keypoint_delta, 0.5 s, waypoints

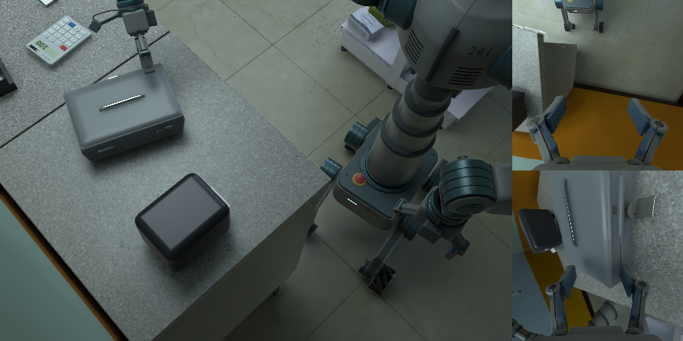R -235 1106 802, 22 70 -68, -23 71 66, 71. L 319 942 325, 0 100 0, 80 0 -60, 96. Base. Camera 1199, 2 90 43, 100 -2 0

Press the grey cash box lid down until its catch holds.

R486506510513512512502505515 L500501500 B500500500
